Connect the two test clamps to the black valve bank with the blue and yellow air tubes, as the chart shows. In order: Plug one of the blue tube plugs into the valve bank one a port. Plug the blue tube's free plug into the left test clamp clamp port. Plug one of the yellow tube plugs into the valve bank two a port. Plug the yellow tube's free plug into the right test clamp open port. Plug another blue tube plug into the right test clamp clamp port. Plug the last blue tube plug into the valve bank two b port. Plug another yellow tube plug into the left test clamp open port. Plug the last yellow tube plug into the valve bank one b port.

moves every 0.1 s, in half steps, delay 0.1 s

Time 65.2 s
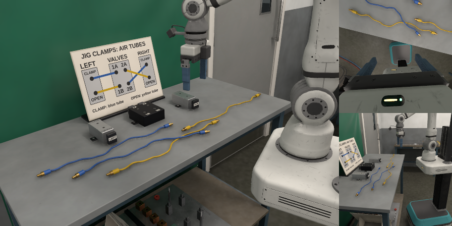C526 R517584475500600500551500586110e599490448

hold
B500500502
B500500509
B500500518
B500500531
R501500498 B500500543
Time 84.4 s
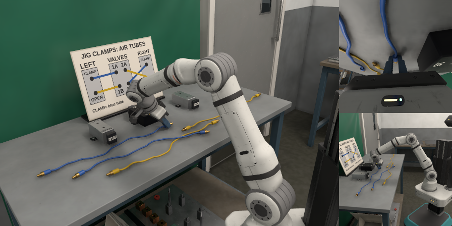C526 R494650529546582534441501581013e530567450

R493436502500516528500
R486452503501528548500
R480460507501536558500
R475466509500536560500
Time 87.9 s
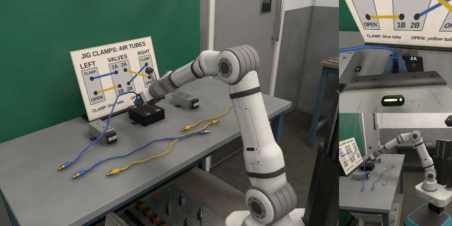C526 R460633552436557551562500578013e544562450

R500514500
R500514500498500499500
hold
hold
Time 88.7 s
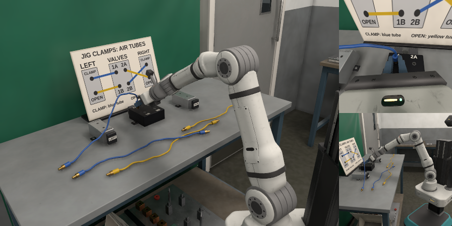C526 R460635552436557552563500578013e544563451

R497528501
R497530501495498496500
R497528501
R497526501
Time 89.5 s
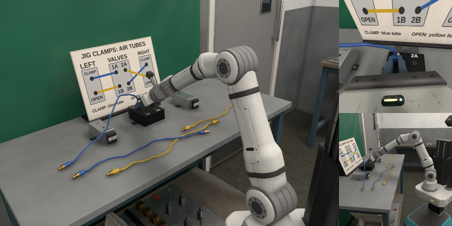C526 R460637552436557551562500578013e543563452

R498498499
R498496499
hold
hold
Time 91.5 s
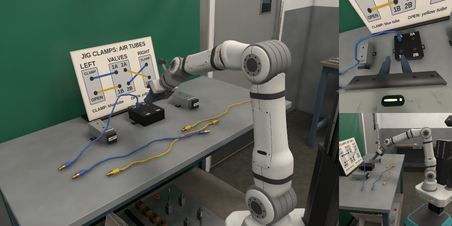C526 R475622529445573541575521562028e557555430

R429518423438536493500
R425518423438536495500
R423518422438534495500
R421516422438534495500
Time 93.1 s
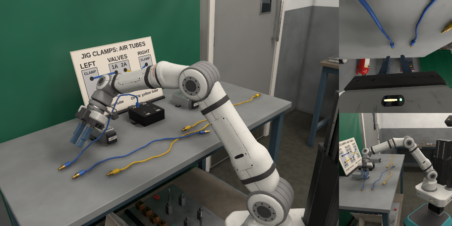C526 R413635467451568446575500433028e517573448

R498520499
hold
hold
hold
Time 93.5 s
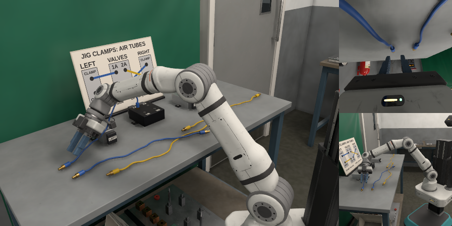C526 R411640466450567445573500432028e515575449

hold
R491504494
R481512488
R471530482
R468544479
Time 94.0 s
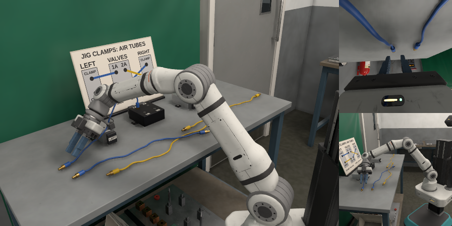C526 R409641465450567445574500432028e514575448

R477544487
R491532494
R500518500
R500510500
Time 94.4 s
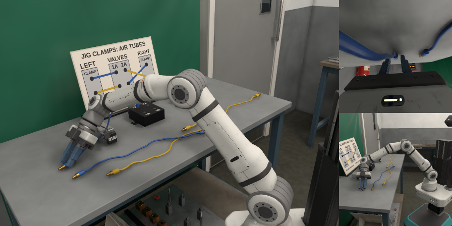C526 R404650462450567445574500432028e509579449

R500504500
hold
hold
R500504500498500499472
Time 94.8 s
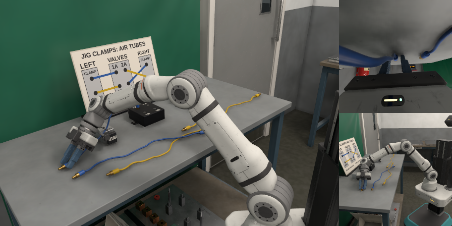C526 R404651462449567445574500432028e509579449

hold
hold
R501504498501500498500
R503504497
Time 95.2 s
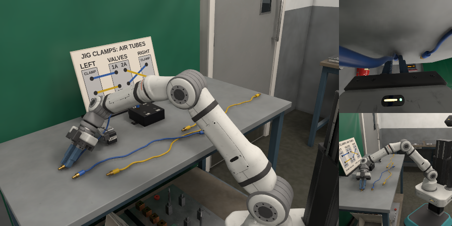C526 R404651462449566445573500432015e509579449

hold
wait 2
R501492498
R501478498
R502450501501500498500
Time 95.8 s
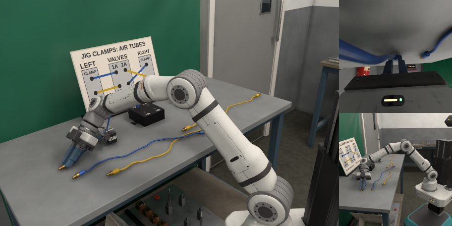C526 R404650462450567445573500432014e509579449

R502430505506498496500
R506426517525494486500
R511436532543490474500
R517448550554488467500
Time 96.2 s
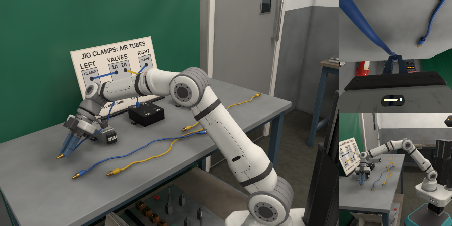C526 R405638463454573449575501434014e511577447

R520462564558488467500
R521476573559488465500
R523484578559488465500
R524490582559486465500
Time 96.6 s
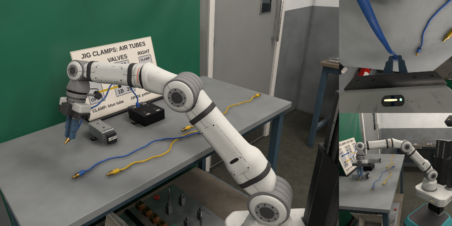C526 R409629475478596481581507442014e505581445

R524488582560486463500
R524490582560488463500
R522492582560488463500
R524492580557486464500
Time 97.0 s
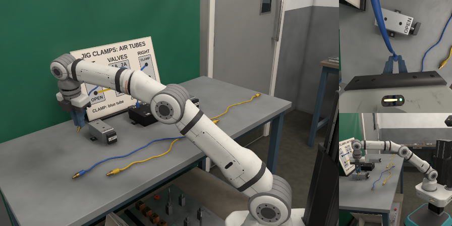C526 R414627493503598521588507453014e496589444

R522494580556486466500
R524504576545488473500
R522512569531492480500
R517516554
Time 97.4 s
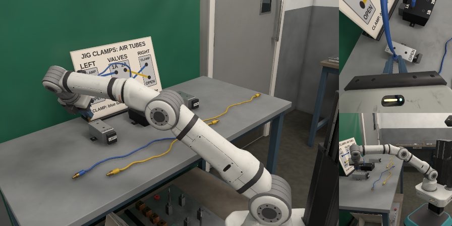C526 R419626509521580556593502463014e493592443

R511516532
R506510513501500498500
hold
R500500500
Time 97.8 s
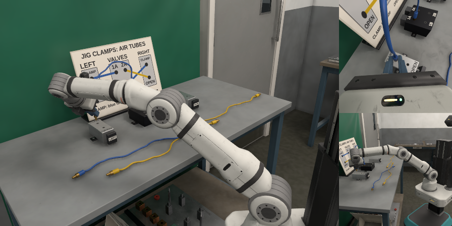C526 R422628517524575562593500464014e494592445

hold
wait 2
R500506504
R501512509502498501500
R501514513
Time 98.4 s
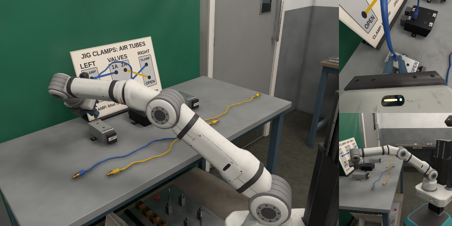C526 R422629517524575562593499464014e493592445

R502512512
R502512507
R501512503
R500510500
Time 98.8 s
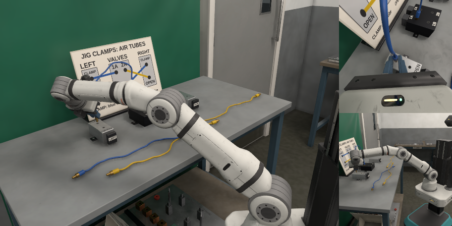C526 R422632519523574563594500465014e494592446

R500512500
R500514500
R501512498
hold
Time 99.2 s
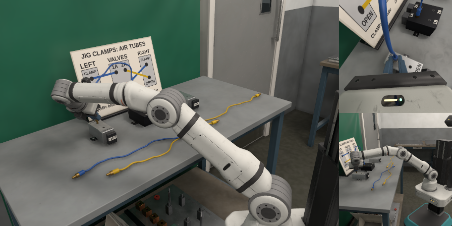C526 R422634519523574563594500465014e494592446

hold
hold
R501514503497500501500
R501520503
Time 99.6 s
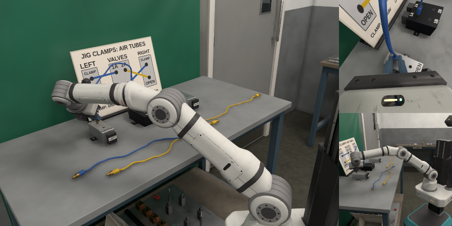C526 R422635519523574563594500465014e494592445

R501522503496500500500
R501526503
R499528502
R499524502496500500500
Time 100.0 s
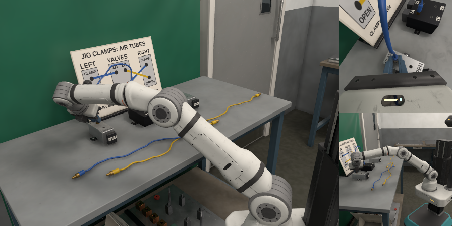C526 R422637519522575562594501465014e494591446

hold
hold
R499514502499502497500
R500508500501502498500
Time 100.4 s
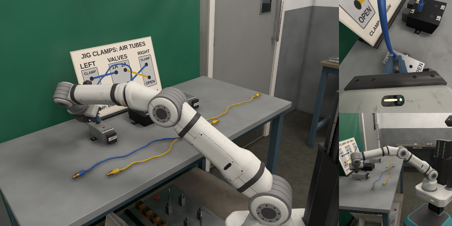C526 R422637519522575562594501466014e494591446

R500502500501500498500
R500498500
R500496500
hold
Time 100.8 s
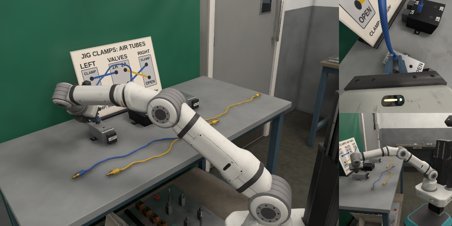C526 R422637519523574563594500465014e494592445

hold
R500496500500500500515
hold
hold
hold
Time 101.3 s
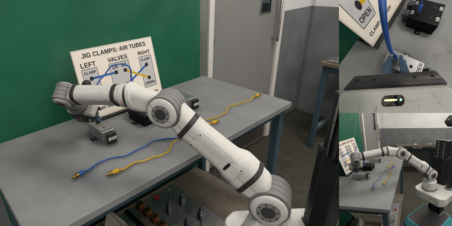C526 R422636519523575562594500465024e494592446

hold
hold
R499496497
R497486490
R496472473
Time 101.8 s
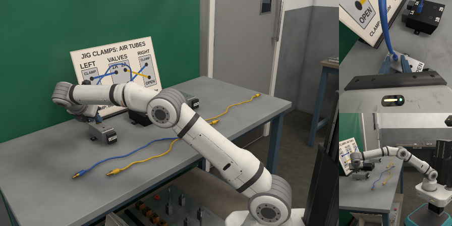C526 R422636519523574563594500465029e494592446

R497454454
R510446431496502505500
R535450411487504510500
R566460408476508516500
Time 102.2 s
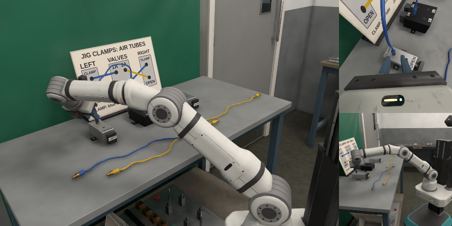C526 R422628510523575562594501465029e496588441

R586476418465512523500
R600492449459514527500
R609504485456514530500
R611512518456514530500
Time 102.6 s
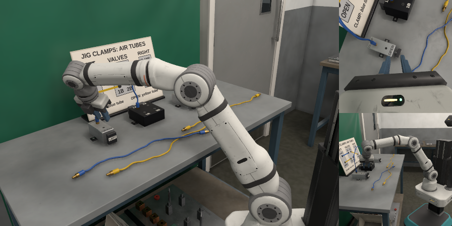C526 R438622493513589543590507458029e517569434

R608516538456514530500
R603516545456514530500
R601514548457514528500
R601514548459514529500
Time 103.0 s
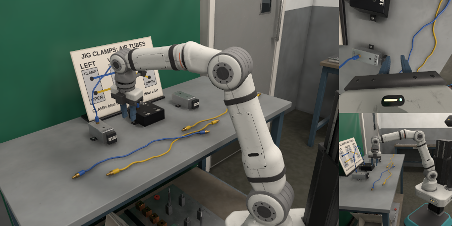C526 R461626499494599513583512446029e539560436

R601514548459514529500
R601512548459514529500
R599510548459514529500
R599510550459514529500
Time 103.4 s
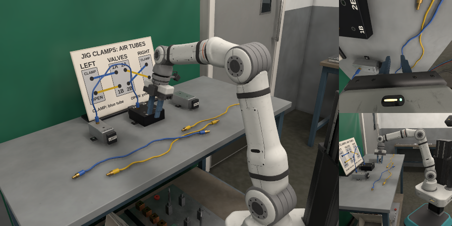C526 R482628509473595484575511434029e549559442

R599510550457514528500
R600510552459512527500
R602512553464510525500
R593522547473508519500
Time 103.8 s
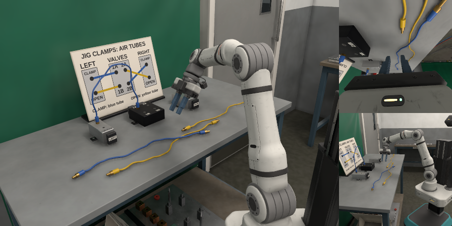C526 R504630520451578462566505425029e556562455

R573540537483506510500
R545546522492502503500
R518538509
R504524501
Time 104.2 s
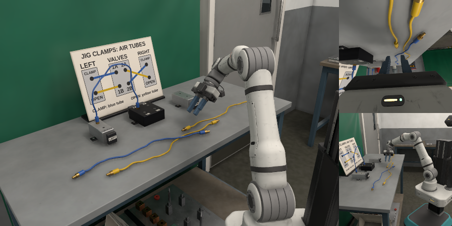C526 R520637528441567454562501422029e562568467

R500512500
R500504500
hold
hold
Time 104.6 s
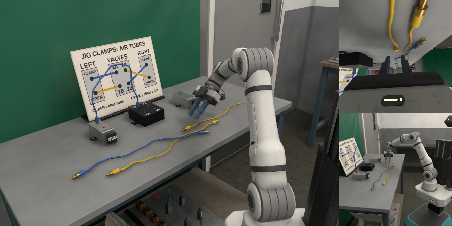C526 R520640528442567454562500422029e562568468

R492506493
R482514485500498500500
R472530472498496499500
R468542468498494499500
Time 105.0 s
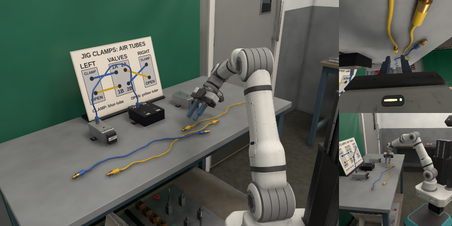C526 R518642526442567453563500422029e561568467

R476540478
R488532491
R499520497
R500512500
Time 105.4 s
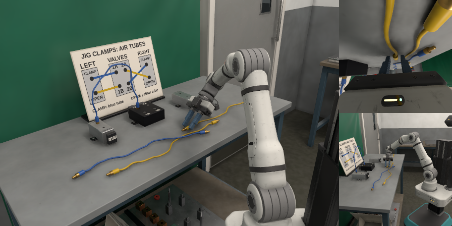C526 R514650522443567451565500424029e559569468

hold
hold
R500504500501500498472
hold
hold
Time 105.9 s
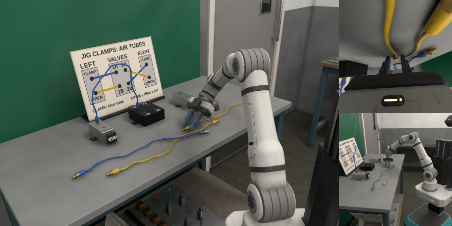C526 R514650522443567452565500424029e559569468

hold
hold
hold
hold
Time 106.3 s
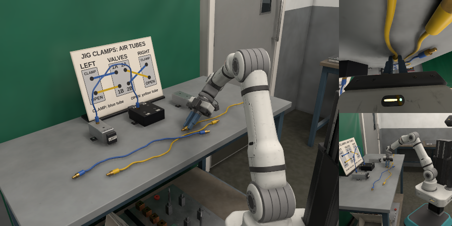C526 R513651522443567452565500424013e559569468

hold
R501500498
R501486498e499484502
R501468498e499466502
R500452500e500454500
R500448500e501454498
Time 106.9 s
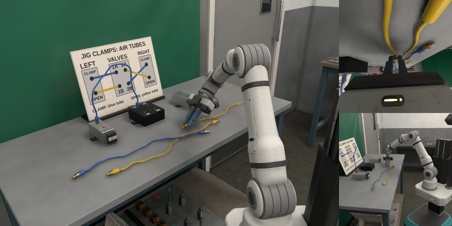C526 R514646522444567452565500424013e559565468

R500450500e501456498
R500460500e499458502
R500476500e500466506
hold
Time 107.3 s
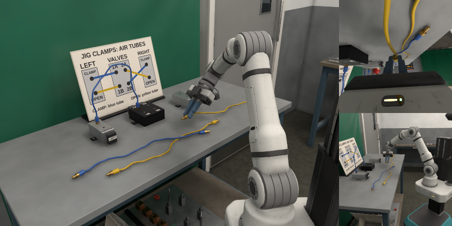C526 R513636522444567452565500424013e559556468

hold
hold
hold
hold
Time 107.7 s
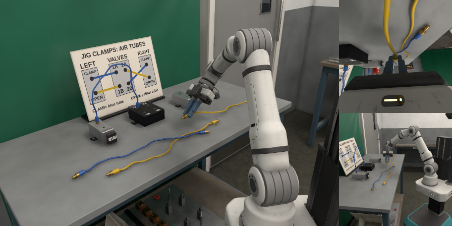C526 R513636522444567452565500424013e558554468

R500486500
R497474501
R480460513504496500500
R462456526511492500500
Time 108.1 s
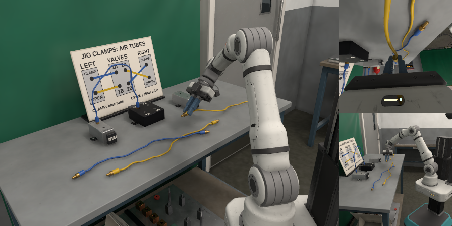C526 R513633522444567452565500424013e559553467

R453468533529478498500
R457484533548466497500
R461494534559458497500
R463498535562458496500
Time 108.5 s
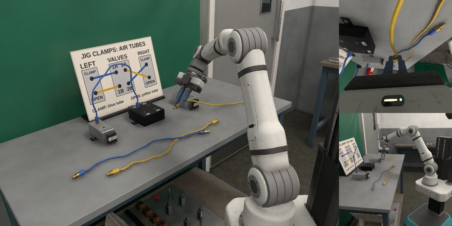C526 R504627529453579461578516440013e554553466

R465498535562458496500
R463496535562456496500
R462496537562456496500
R462496537562456496500
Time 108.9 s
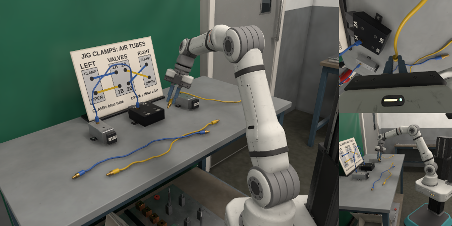C526 R496627537465593487592532479013e550551461

R462494537562456496500
R459492538561456498500
R458494537561458498500
R459496538562458496500
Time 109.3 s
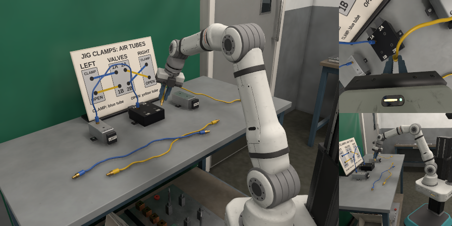C526 R488626545466593517593529524013e548548454

R459498538562458496500
R459500538559458497500
R457506539550466498500
R459514540537476499500
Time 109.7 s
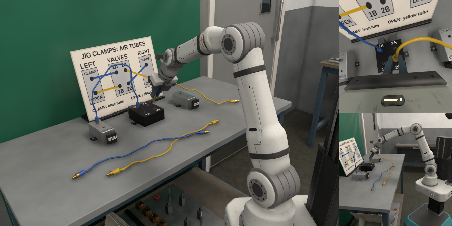C526 R479625553459580544580508559013e547547451

R467518534520486499500
R480516524
R491508512
R497502503
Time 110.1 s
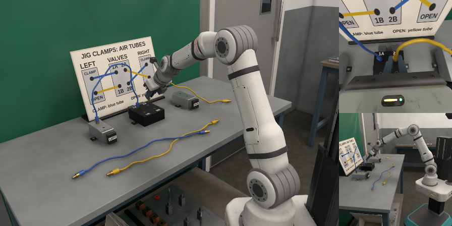C526 R473628559456574550575500566013e543550455

hold
hold
hold
R499504504
R496508505
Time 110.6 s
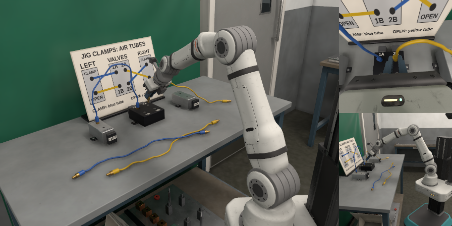C526 R472629559456574550575500566013e543550456

R495510507501500503500
R495508507
R499510504
R497510501
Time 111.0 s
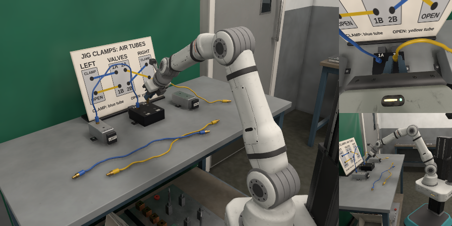C526 R472630561455574550575500566013e542551457

R498512499
R500512500
R500514500
R502512501
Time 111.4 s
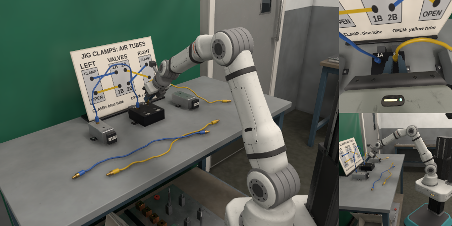C526 R471633561455574551575500566013e541552458

hold
hold
hold
hold
